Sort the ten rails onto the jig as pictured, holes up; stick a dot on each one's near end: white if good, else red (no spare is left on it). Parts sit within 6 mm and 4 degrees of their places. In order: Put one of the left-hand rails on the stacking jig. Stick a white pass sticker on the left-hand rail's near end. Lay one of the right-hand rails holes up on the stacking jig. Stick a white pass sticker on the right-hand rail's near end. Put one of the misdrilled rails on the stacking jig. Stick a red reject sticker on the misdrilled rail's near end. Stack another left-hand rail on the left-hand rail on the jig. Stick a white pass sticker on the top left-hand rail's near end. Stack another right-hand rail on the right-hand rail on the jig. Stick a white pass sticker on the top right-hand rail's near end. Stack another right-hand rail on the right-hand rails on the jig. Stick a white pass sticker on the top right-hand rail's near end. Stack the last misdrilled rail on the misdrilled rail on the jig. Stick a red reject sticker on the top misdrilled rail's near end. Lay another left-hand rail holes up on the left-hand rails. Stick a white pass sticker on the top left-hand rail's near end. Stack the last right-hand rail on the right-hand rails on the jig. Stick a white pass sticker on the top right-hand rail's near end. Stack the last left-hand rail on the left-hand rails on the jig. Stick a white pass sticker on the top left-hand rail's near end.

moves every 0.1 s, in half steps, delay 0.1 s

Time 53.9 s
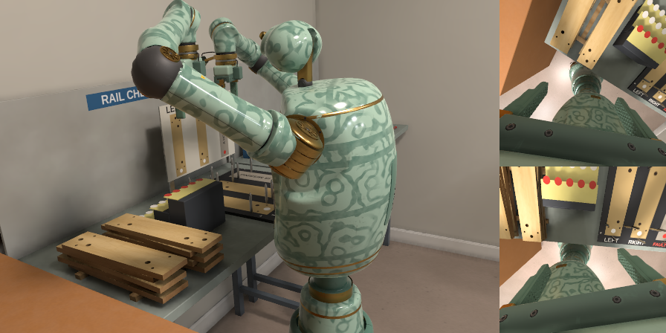C516 R480551583501600500524499597110e506520646 L460541518500600499524501597110e457510450

hold
R502492499 L502492499
R504478498e513470498 L504478498e513472495
R504462500e521450496 L504462500e520450495
R504452500501500502500e521444496 L504452500e519444497
R502456499e516448496 L502454499e515450499
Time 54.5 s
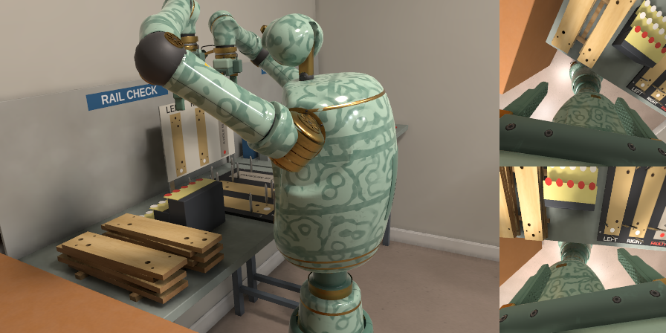C516 R480545583501600501524499597110e509514645 L461535518500600499524501597110e459504449

R497464499e512454496 L497464499e510456497
R496478500e507468501 L496480500e505470497
hold
hold
hold
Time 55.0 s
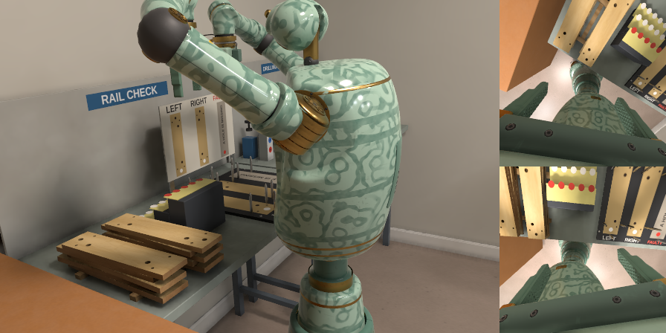C516 R480539583501600501524499597110e511503645 L460528518500600499524501597110e462495449

hold
hold
hold
R501500497497502499500
R503504492494504496500
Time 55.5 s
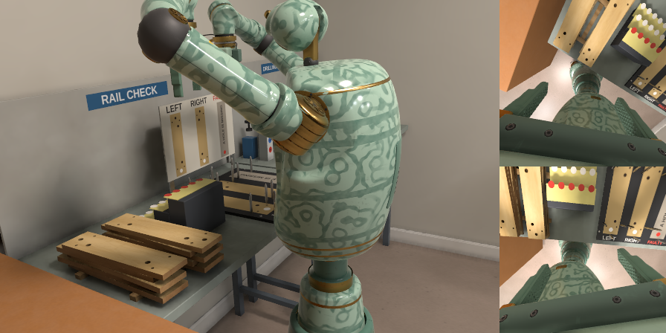C516 R480538583500600501525499597110e511504645 L460528518500600499524501597110e462495449

R504506487487506493500e500508504
R508508480482508491500e502512508
R512508474478512488500e498518510
R512508467474516484500e495524512
R513504460470522480500e496528513
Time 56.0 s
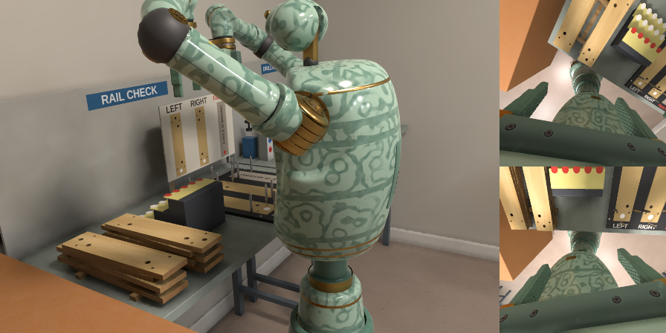C516 R482541578508599485533511594110e511507646 L460528518500600499524501597110e462495449

R517498453462526474500e496534515 L500500500
R519492448459530467500e501536520
R517482444456536462500e500538518
R515468441453542452500e501544520
R509454442451546442500e504546521
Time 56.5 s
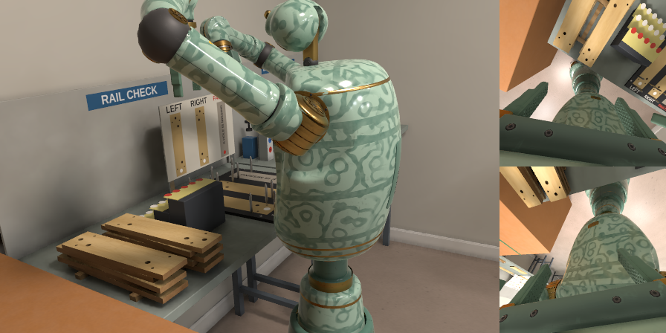C516 R486538564525581446564527571110e510515650 L460528518500600499524501597110e462495449

R499440449448550432500e508548521
R486426458447552421500
R469414471448552410500
R447410489447552399500
R426414508446550388500
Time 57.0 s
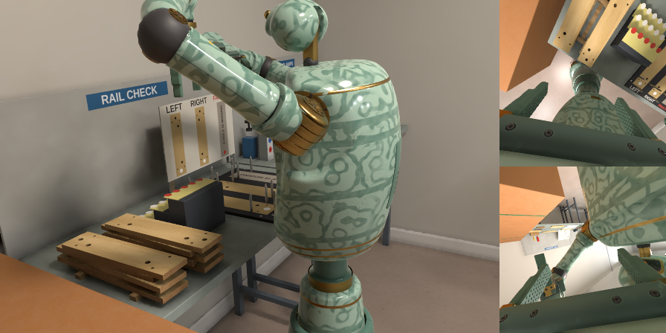C516 R482519552527523407596487524110e512528655 L460528518500600499524501597110e462495449

R404424531444546380500
R383444552442542372500
R371472572441536369500e529554517
R365504588437532366500e530554514
R367540601434530365500e533546512
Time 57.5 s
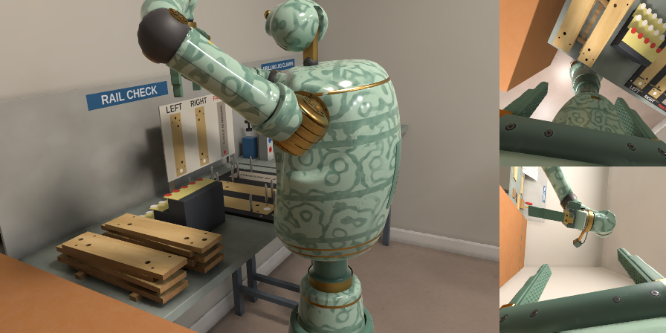C516 R452505565477467409534409524110e518541660 L460528518500600500524500597110e462495449

R378576604432526366500e535540512
R394608605430524370500
R416634600430524374500
R445652591431524376500
R474662578432526382500
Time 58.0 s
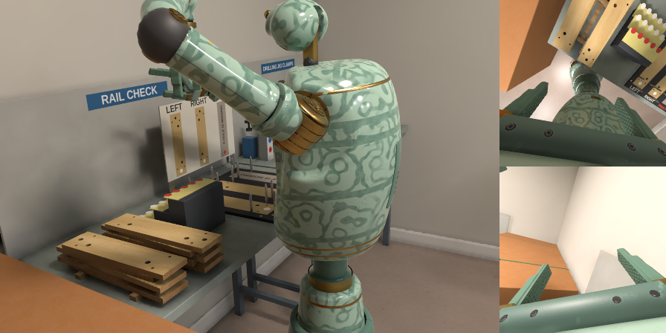C516 R424532592421485440450460576110e527551663 L460528518500600499524500597110e462495449

R499664565435526389500
R522658552442526397500e531516504
R541646537448526405500e529514503
R557632525453524412500e526510503
R564612515459524420500e524506503
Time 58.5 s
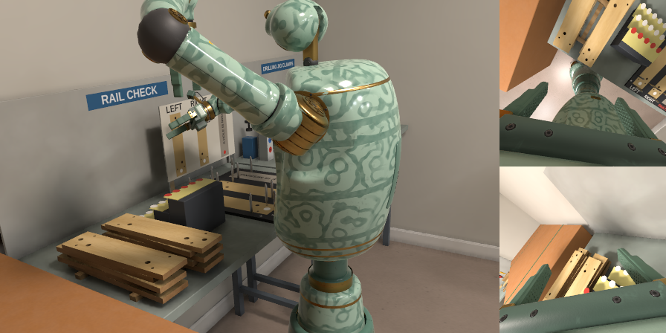C516 R428575607420539454478552583110e536556664 L460528518500600499524500597110e462495449

R567594509464522429500e521508501
R566578502469518435500e520502504
R561562501475516446500e514500502
R554548500479514454500e512502501
R546534497486510464500e509502500
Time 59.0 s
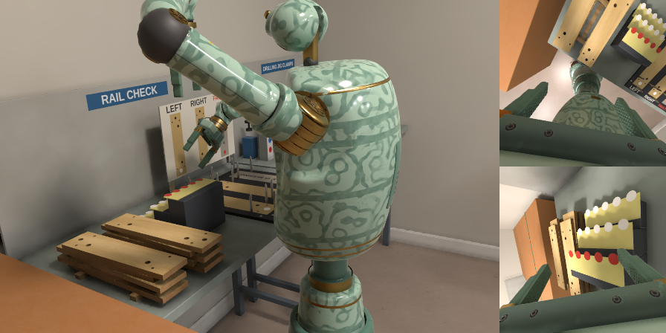C516 R446597609445567451532572562110e542557665 L460528518500600499524501597110e462495449

R535524498491506473500e504500500
R521514498494504483500e504502500
R509506500496502493500
hold
R500498500
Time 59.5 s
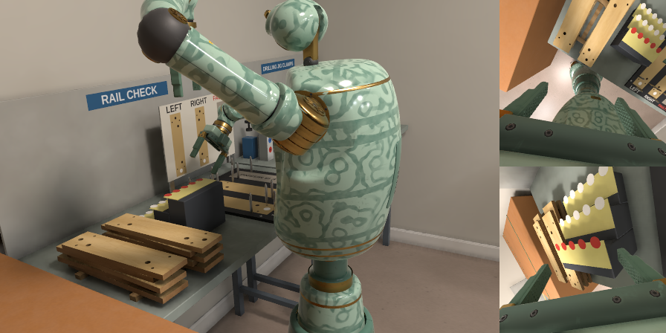C516 R452602608455572448548569555110e544558665 L460528518500600499524501597110e462495449

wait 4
L503500501
L504502504503498496500
L509504509505496493500e497506499
L513506513508494489500e496506497
L519508520512492483500e492510497
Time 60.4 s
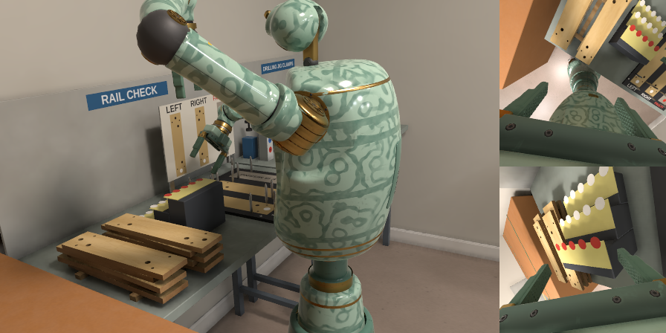C516 R452602608455572448547569555110e544558665 L461529519504600502522497597110e461496449

L524510526514488479500e489516496
L531508529516484474500e487520497
L536504536518480469500e487522496
L543498541519476461500e484526495
L547492544519472453500e483530493
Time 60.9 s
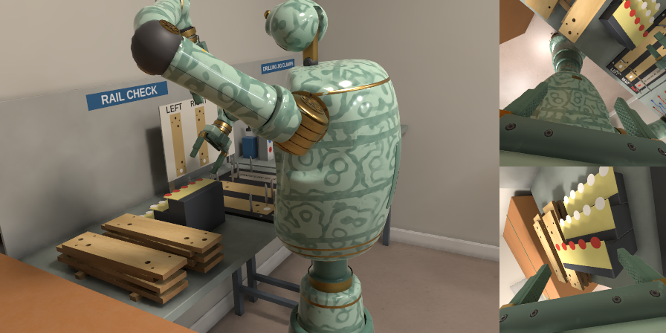C516 R452602608455572448547569555110e544558665 L469531528526595518505480598110e459500448

L548480547520466445500e483532493
L548468552518462437500e482536491
L547454553515458428500e483536493
L538440553510454417500e484540490
L524426553503452409500e484542490
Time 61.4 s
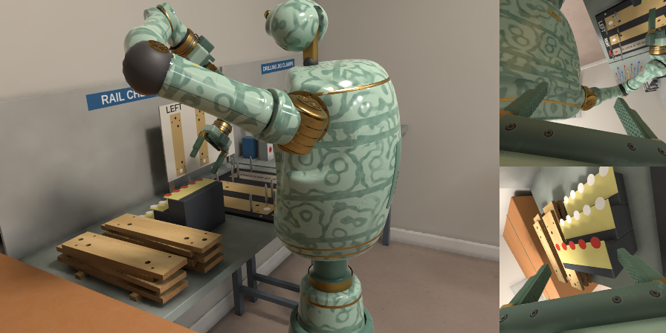C516 R452602608455572448547569555110e544558665 L482523541562564546458478588110e454508447

L503414550496452399500e484544490
L480408548492452390500e486546489
L455412543487456381500
L427418537481458373500
L400434533475464367500
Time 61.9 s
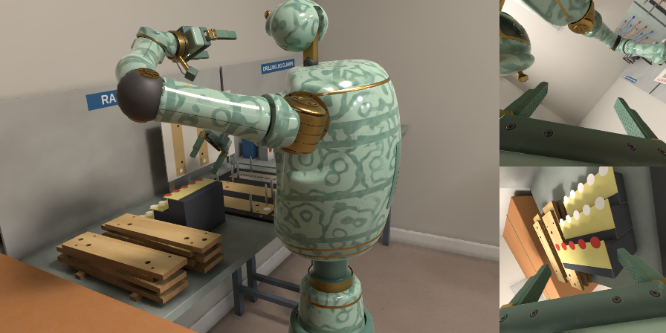C516 R452602608455572448547569555110e544558665 L478500554567500574435547559110e450519445

L380458529473468361500
L366488523474472359500
L358520516472476355500
L361554509472482355500
L374584503473484357500
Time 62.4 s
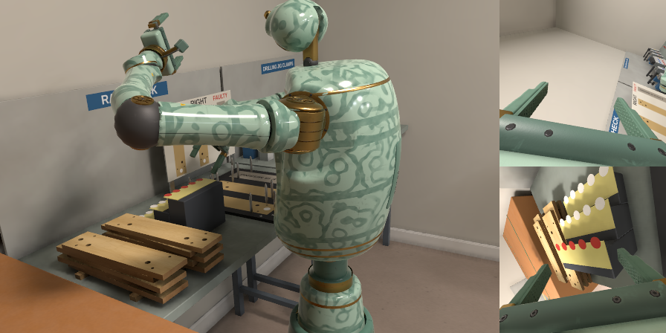C516 R452602608455572448547569555110e544558665 L444495561516466593529591529110e449531441

L389610498474484359500
L413628492476486364500e503556487
L440642488476486369500e505546488
L466644481475488376500e507538487
L493640477476488382500e507534487
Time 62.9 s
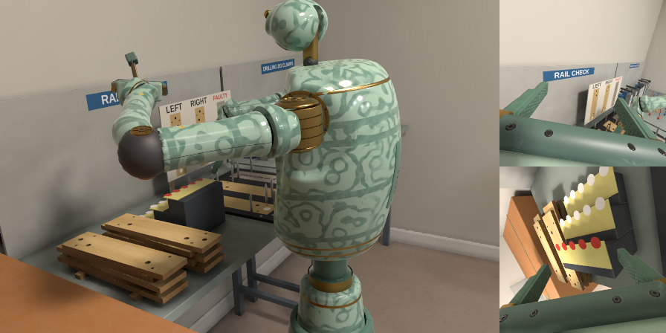C516 R452602608455572448547569555110e544558665 L419528560477500597597503523110e449544438

L512634476475488389500e507528487
L529620472475490401500e507526492
L541606470476492412500e507524492
L548590471476492420500e507522492
L551576472477492429500e506518495
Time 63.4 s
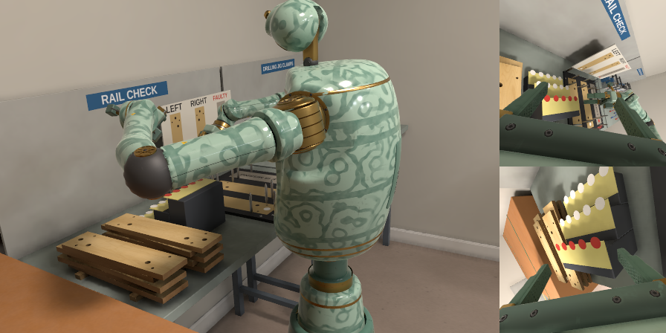C516 R452602608455572448547569555110e544558665 L425562553488541590558429540110e451552435

L549562473480494438500e506516495
R502500499 L546548475482496451500e504512496
L539534480485498461500e504512496
L532524484489500470500e504508498
L523516488491500478500e502506499
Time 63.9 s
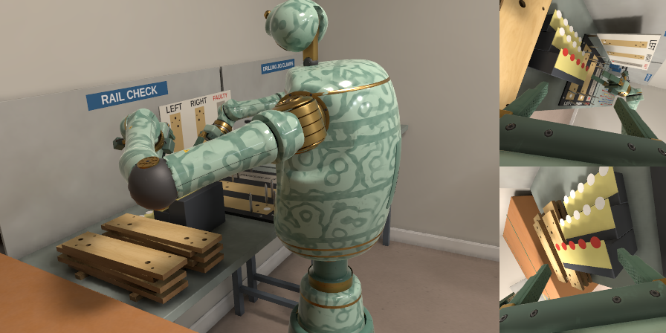C516 R452602608455572448547569555110e544558665 L437576547510557582517418555110e453557433

L513510494494500487500
L505504497
L502500499
hold
hold
R498502505504498496460 L491512509494504501460
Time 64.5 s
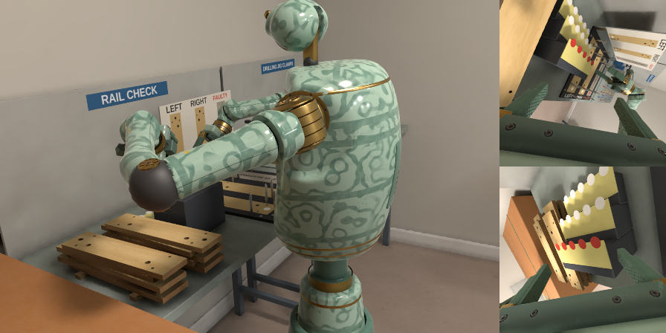C516 R452602608455572448547569555110e544558665 L439578545514559579510419558110e453558433

R496506513509496491460 L480528519486508503460
R494510519512496487460 L469542531479514506460
R494514523515494486460 L460554540471518508460
R492516529521492483460 L452566547465520511460
R489516532524492481469 L445574550460522514465
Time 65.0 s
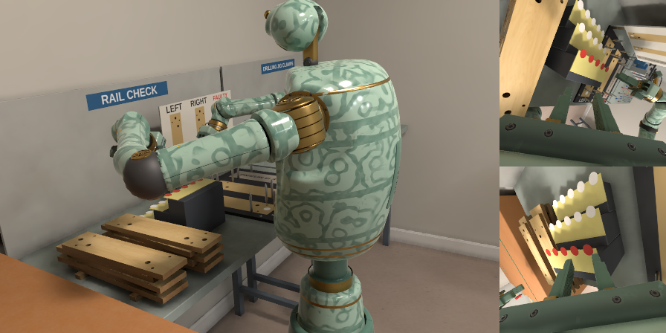C516 R451605613465582455551558564019e539559664 L432588553520574565522432570025e447557447

R488516535527490482500 L439578553459524516500
R490518534525490483500 L439574553462524517500
R492516529521494485500 L447564547466520517500
R494516523519494488500 L456552538471516519500
R496518518515496490500 L466538526479514515500
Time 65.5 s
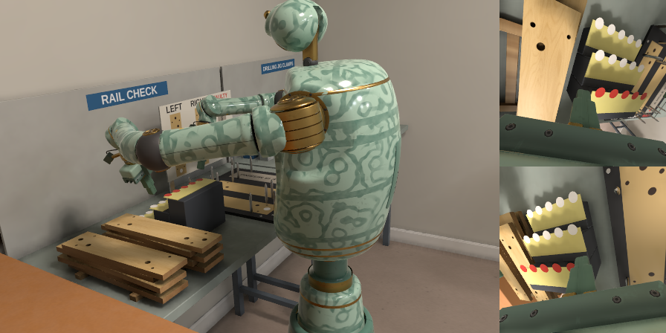C516 R448610622482594472553534578000e527559661 L416608567519593531545464581000e444555484

R497518513513496494500 L476526519486510512500
R498510505 L488512511
R501502502502500499500 L496504502
hold
hold
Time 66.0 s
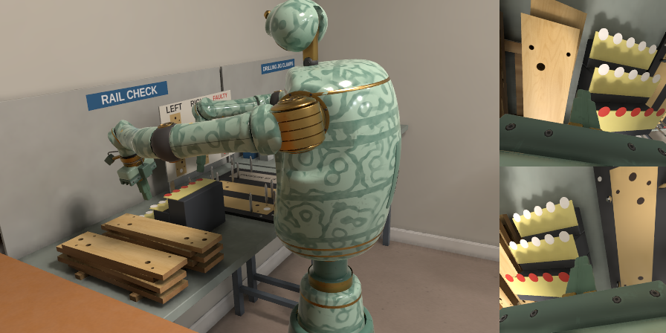C516 R447613624487597478552526581000e523560660 L412613570514597522552474581000e449554501

R498516496 L502514504
R496534493 L505530509
R495546491 L506542513
R495552489 L505548511
R496556488 L506550513
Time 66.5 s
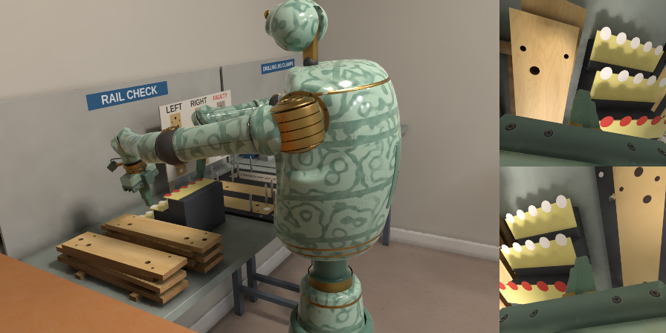C516 R446621623487597478552526581000e522563659 L413620572514597522552474581000e451557503

R496554488 L505546511
R497544490 L505536511
R496530493 L505528506
R496516493 L505514506
R496504493 L505504506
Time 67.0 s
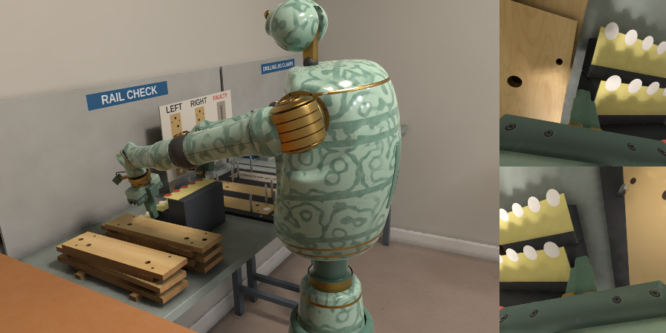C516 R445633620487597478552526581000e520569656 L414631575514597522552474581000e456563512

R497498495 L503500505
R498498496 L502498504
L504498503
R500498496
hold
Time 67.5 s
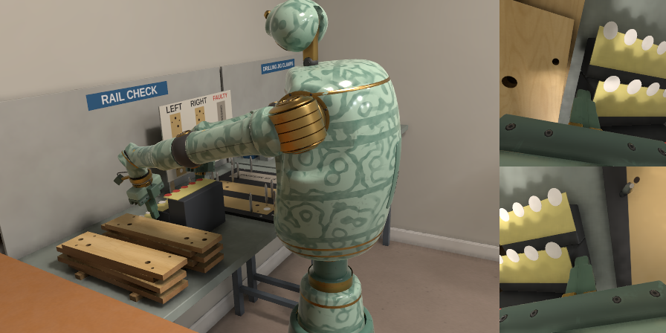C516 R444633620487597478552526581000e520570655 L414631576513597522552474582000e458563514

hold
R496498493 L505498506
R495498489 L507498510
R498498487 L509498509
R504498485 L514498506504502498500
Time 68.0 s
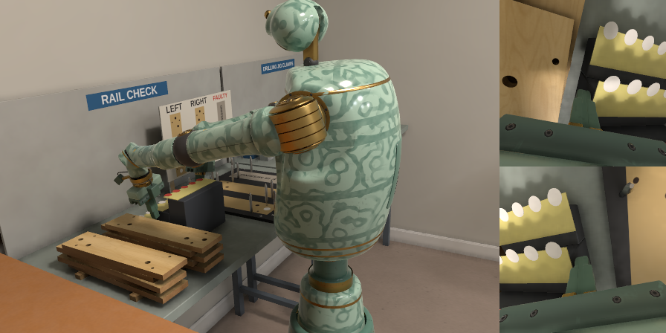C516 R444633620487597479552525582000e519570655 L414631576513597521552475582000e458562515

R519498475 L530498496
R537498463 L548498485e458510412
R553500453 L565498474e462506412
R558500451 L572500470e472502422
R560502450495498498500 L572502470e481504431
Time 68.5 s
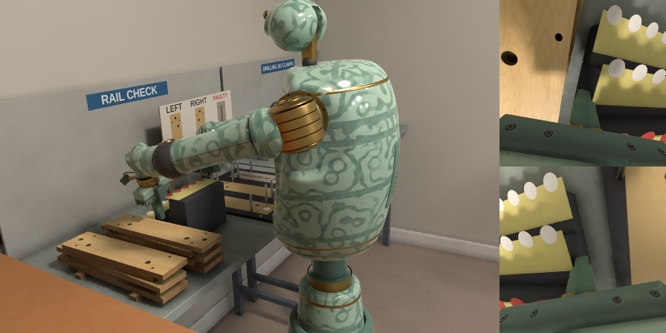C516 R452632615486597480552524582000e523569657 L422631571512597522552475582000e450564498

R560502450 L572502470
R560502450 L572502470
R560502450 L572500470
R560502450 L572500470
R560500450 L572502470
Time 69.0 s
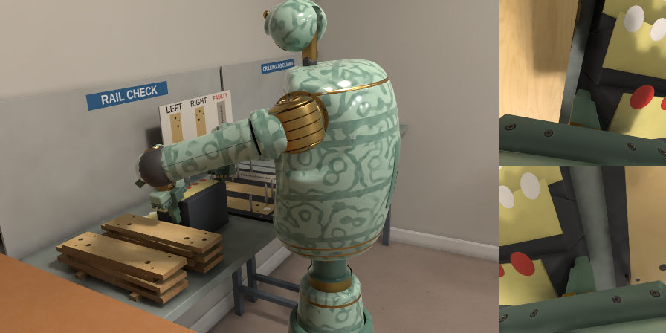C516 R465632606486597480552525582000e531568660 L436631562511597522552475582000e445563481

R562500449 L574502469
R562502449 L574502469
R556502452 L569502472
R547502456 L561502478
R530502467 L546502488
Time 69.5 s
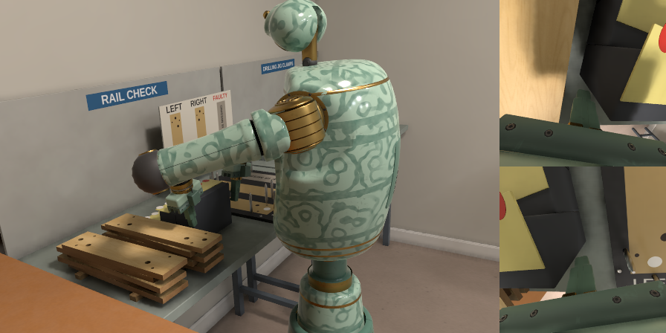C516 R479632597486597479552525581000e536568661 L450631554512597523552474581000e445563471

R510498493 L513500494
hold
R500500500
R503498501498500501500 L501496497502500499500
R506484508494500505500 L495484491507500496500
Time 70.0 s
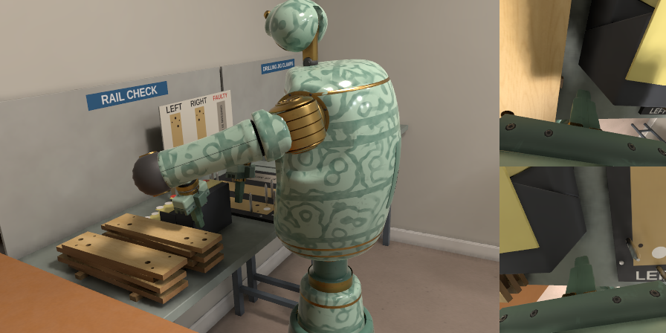C516 R482632595487596477552527581000e537568661 L453631553514596523552473581000e445563469

R509470518488500508528 L486470485513500491528
R511462526483500511500 L478460479517500489500
R506458530479500513500 L475458481521500487500
R486466534479500513500 L465468497520500486500
R461480538481500512500 L449480519518500487500
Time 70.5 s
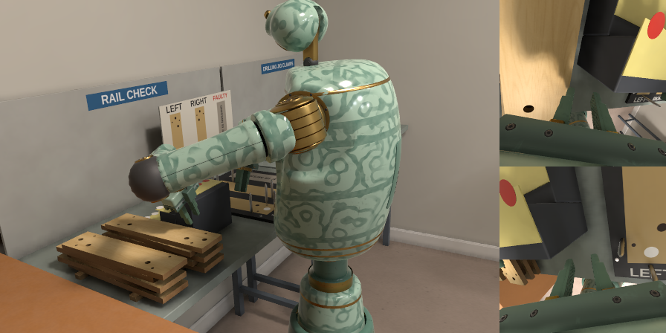C516 R483623601478591464549542576028e548559665 L448622549522590536549457576028e446563458

R435486549478500513500 L428486539521500487500
R419484557474500515500 L413486550524500486500
R413484559475500517500 L411484554526500485500
R414484557475500517500 L413484553526500485500
R428492543480500514500 L429492547521500487500
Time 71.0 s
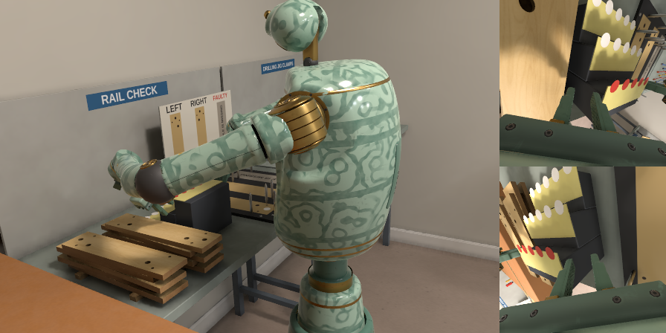C516 R463619615467577446542564564028e549557665 L427617561535577554542436564028e446567467

R443502524486500512500 L450502543515498490500
R457518499490500507500 L480520541509498495500
R467534479 L505536540504500500500
R476538470 L515540535503500501500
R483534471 L516534528
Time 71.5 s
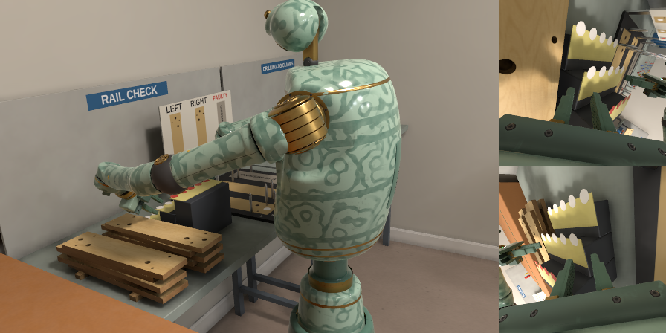C516 R449624617462568438537573557028e540566662 L419622572540568562537426556028e449570489

R489524479 L514522520
R493512486 L512512514
R495504489 L507504510
R495500491 L504502507
L503500505
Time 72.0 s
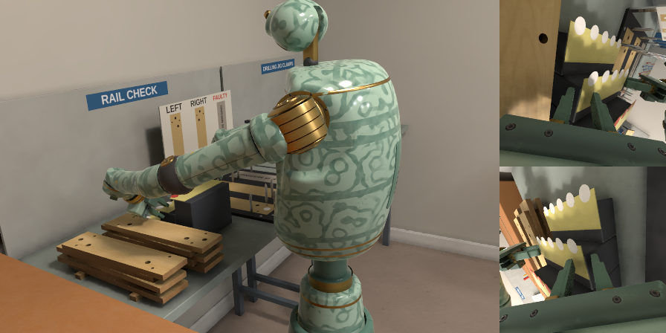C516 R447628613462569438538573557028e536571660 L422627576539568562537426557028e452573494

R499498494498500501500 L504498504
hold
hold
R495498489 L508498512
R492498484 L513498516
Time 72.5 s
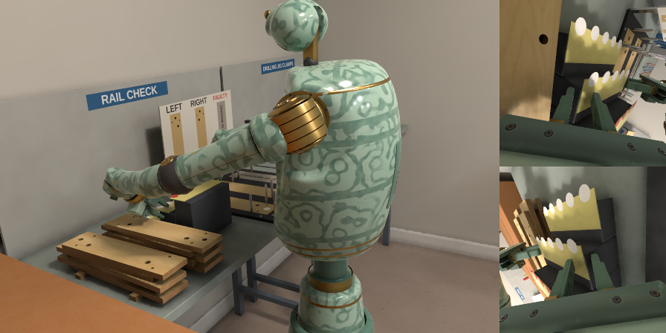C516 R447628612462569438538573557029e536571660 L421627577539568562538427557029e452573494

R495496480e493498499 L516496514
R498496479 L521496510
R511496472 L531496504
R522498464 L541494497
R515496468 L536494500
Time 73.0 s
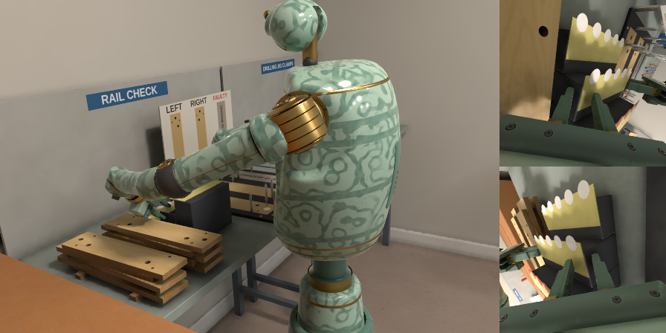C516 R448629611462570439538571559031e536569661 L424627575538570561538428558030e451574490

hold
hold
hold
R500500491493500504500 L508500507506502495500
R505502497492500506500 L506502499
R513502494 L513502494
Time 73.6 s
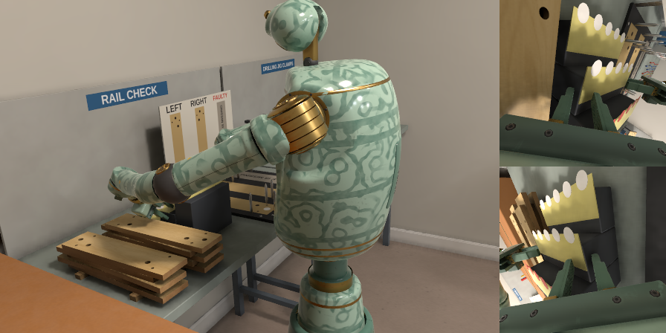C516 R450629610462569439538572558029e538569661 L425627574539569562538427557029e451575486

R519498488496500502500 L519500488504500498500e496504470
R521498485 L522500487
R520498486 L521498487
R518498487 L520500490
R517500489 L520498490
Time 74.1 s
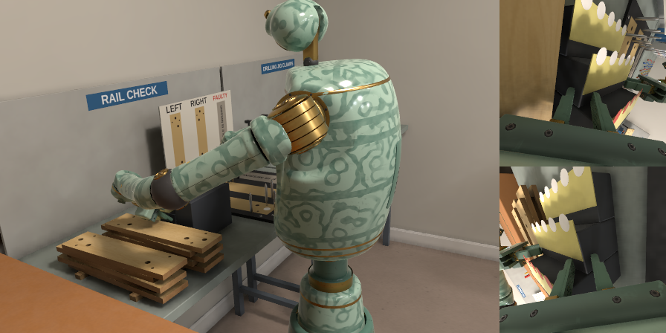C516 R455629607461567437537574556028e542568662 L430627571540567563537426556028e450576479

R519500488 L520498490
R521500485 L523498488
R529500481 L529498483502502499500
R529500481 L529498483
R523502484 L523500488
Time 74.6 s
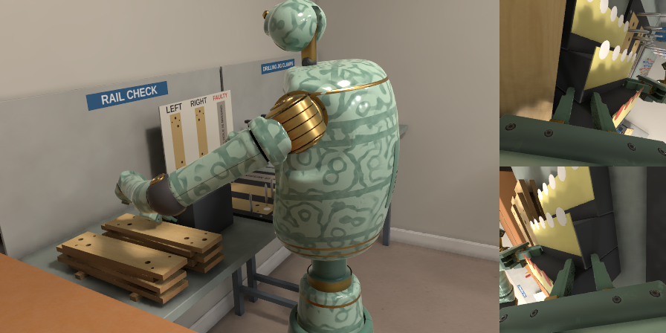C516 R458628605460567437537575555028e545566663 L433627569540566563536425556028e450577473

hold
hold
hold
R521498485 L523498488
R538498474 L540498478
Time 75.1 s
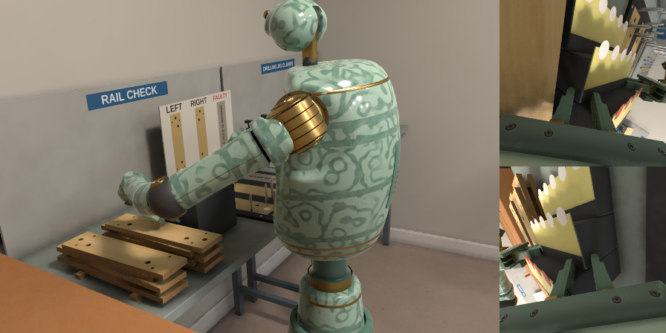C516 R461629604460567437537574555028e546566663 L436627567540567563536425556028e451578471

R554500464 L552500469
R555500463 L555500468
R554500464 L555500468
R554500464 L555500468
R554502466 L555502468
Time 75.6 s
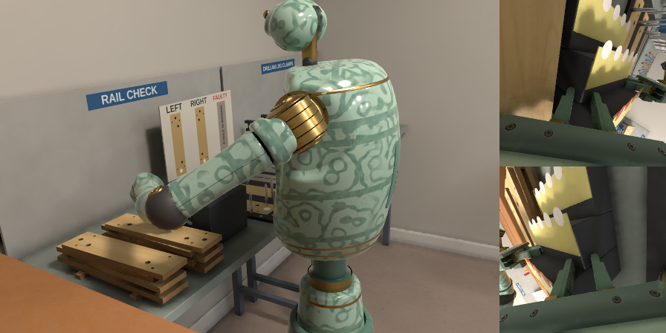C516 R472629596460567437537574556028e551562664 L447628560540566563536425556028e452579459

R554500464 L555500468
R554498464 L554498469
R552498465 L552498469e508494462
R548498467 L548498471
R542496472 L541496475
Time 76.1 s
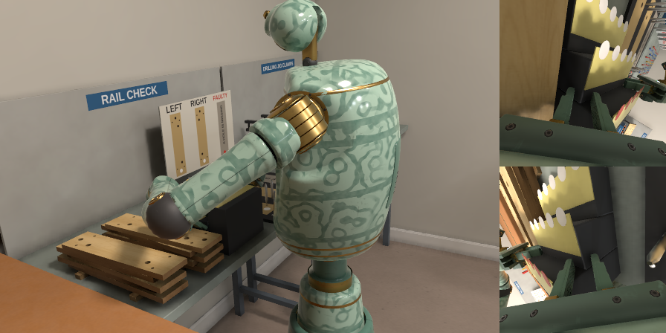C516 R484629589460567437537574556028e556560664 L459628552540567563536425556028e455579449

R527496482 L528496484
hold
hold
hold
R490498507 L496498502
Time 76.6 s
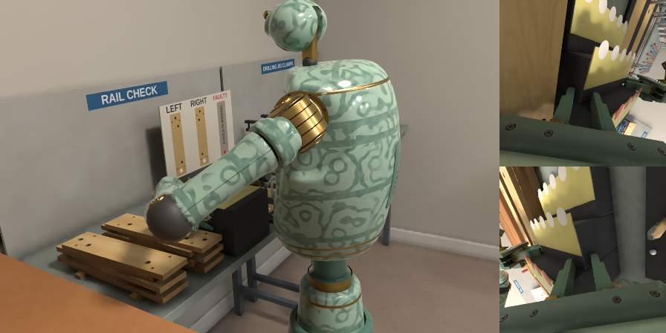C516 R488628586460567437537574556028e558559664 L463628550540566563536425556028e456579445

R474496520502500499500 L484498508
R468488530504500498500 L473496514498500501500
R468480534505500497500 L470496515
R475466535511500495500 L469494514497500504500
R482452531513498491500 L473488509497500504500
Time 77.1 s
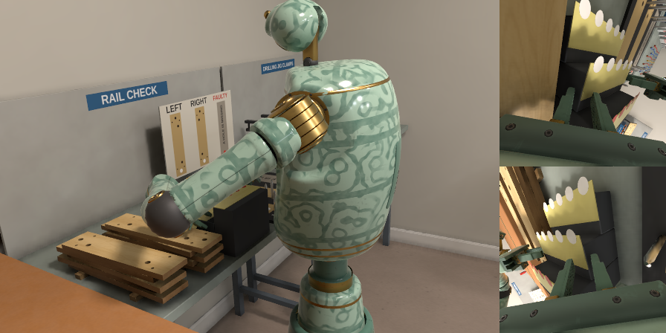C516 R481625593462570439539572558028e556558665 L457627553540567562536426556028e454578448

R486454525513490491500 L475480504494500505500
R485464519511480495492 L476472501492500506500
R483474511507466496500 L473464500490500507500
R481482503505456497500 L470460499486500507540
R479482499506448499500 L465466497483500511540
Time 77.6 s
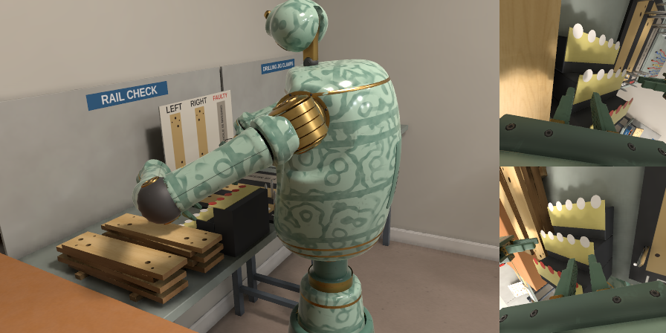C516 R477615599478578441529563572020e552556665 L450620554536574557541432562030e450572452

R479482499506444499500e430522490 L462476495481498512540
R480482501506444499500 L458484497478498513540
R479484504507444501500 L453488495473500518525
R480488505507444501500 L445488494470500520500
R482490505504444500500 L441488494468498521500
